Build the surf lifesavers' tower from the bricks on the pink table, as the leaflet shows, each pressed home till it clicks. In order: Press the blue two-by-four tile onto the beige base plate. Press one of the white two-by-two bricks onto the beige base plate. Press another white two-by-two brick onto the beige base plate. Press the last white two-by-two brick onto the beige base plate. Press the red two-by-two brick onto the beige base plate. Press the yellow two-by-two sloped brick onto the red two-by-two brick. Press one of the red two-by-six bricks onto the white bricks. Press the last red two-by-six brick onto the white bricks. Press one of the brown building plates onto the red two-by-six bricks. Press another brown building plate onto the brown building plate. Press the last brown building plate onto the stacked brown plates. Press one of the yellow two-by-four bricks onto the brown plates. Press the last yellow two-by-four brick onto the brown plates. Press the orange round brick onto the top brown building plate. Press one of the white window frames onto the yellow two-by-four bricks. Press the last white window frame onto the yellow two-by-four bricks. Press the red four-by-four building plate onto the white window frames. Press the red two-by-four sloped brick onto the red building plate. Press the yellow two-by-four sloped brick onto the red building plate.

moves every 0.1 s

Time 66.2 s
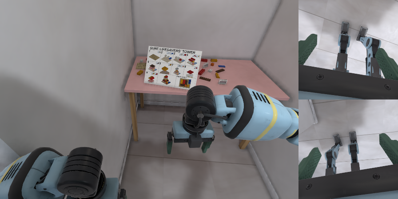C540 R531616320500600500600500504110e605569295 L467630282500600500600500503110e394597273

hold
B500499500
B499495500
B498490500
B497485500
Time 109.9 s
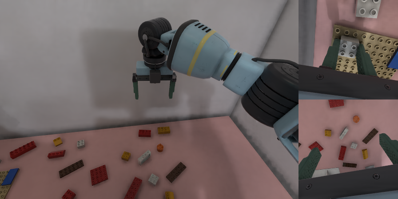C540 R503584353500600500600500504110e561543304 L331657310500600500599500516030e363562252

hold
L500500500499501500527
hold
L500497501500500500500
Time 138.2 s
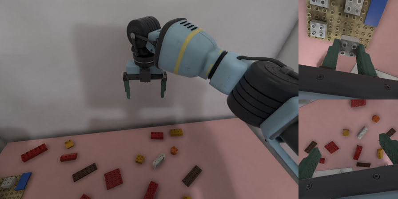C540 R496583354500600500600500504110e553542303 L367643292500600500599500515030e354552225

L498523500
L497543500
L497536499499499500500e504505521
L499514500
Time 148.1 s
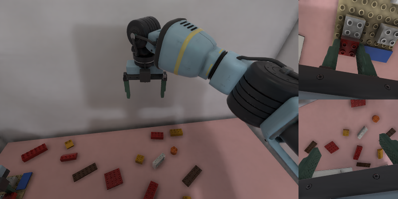C540 R496583354500600500600500504110e553542303 L375654294500600499484501599030e356553235

L499504499
L498503498
L498502501e500505498
L499500503
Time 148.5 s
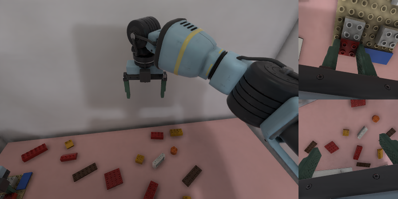C540 R496583354500600500600500504110e553542303 L375655294500600499484501599030e356554235

L499501500
L500502498
L500508497
L501513498
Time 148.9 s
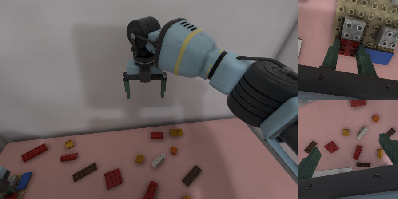C540 R496583354500600500600500504110e552542303 L374656294499600500484500599031e356554235

L500512498
hold
L500505498
L500501497
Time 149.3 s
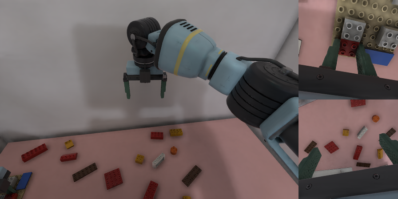C540 R496583354500600500600500504110e552542303 L374656294499600500484500599030e356554235

L501500498
hold
hold
hold
L500500500500500500527
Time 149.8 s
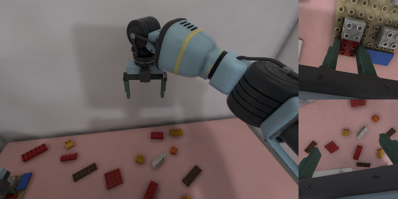C540 R496583354500600500600500504110e553542303 L375656293499600500484500599030e356554234

hold
hold
hold
L500499500
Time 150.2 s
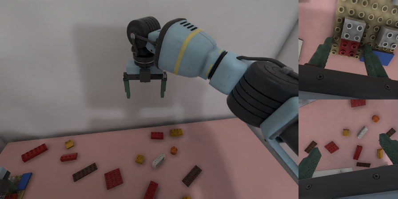C540 R496583354500600500600500504110e553542303 L375656293499600500484500599057e356554234

L500496500
L500492500
L501485502500502500500
L503479506500504500500
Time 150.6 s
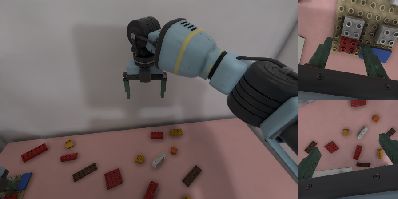C540 R496583354500600500600500504110e553542303 L375652294499600500485500599057e356554233

L508479517500509499500
L513482530500515500500
L520489543500522500500
L524495552500527500500e518499552
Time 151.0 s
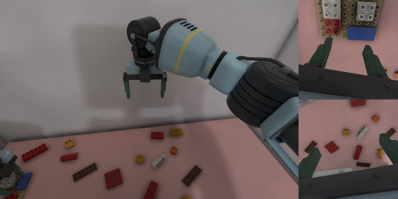C540 R496583354500600500600500504110e553542303 L380645305500600500506500600057e358553241

L526499557500530500500e524500557
L526500558500530500500e529503555
L527503557500531500500e533508552
L526503556501530500500e537509549
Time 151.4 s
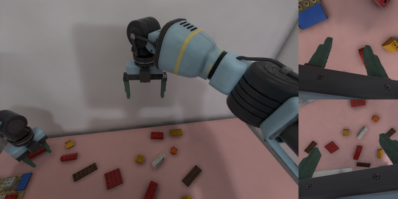C540 R496583354500600500600500504110e553542303 L391645330500600500549500587057e370554265

L524506551501528501500
L521506546501524501500
L515507533500517500500
L509506520500511500500
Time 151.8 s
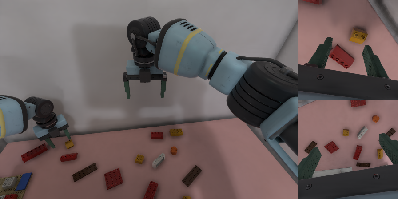C540 R496583354500600500600500504110e552542303 L400648349500600499576500565057e386560280

L503504509
hold
L499500500501500500500
hold
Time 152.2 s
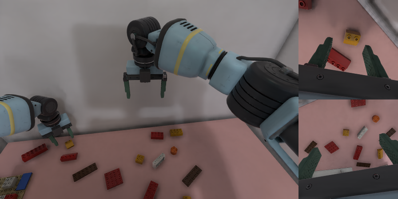C540 R496583354500600500600500504110e553542303 L401649351500600500579500562057e388561282

hold
L500505500
L501511500500501500500
L501517500
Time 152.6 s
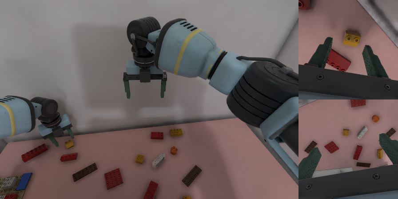C540 R496583354500600500600500504110e553542303 L401651351500600500579500561057e389563283

L501520501500501501500
L501517500
L500511500500500500500
hold
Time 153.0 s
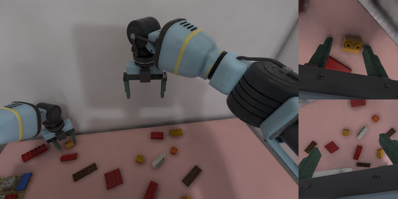C540 R496583354500600500600500504110e553542303 L402658351500600500579501561057e392567283

hold
L500500500
hold
L500500500500500500460
L500500500500500500460
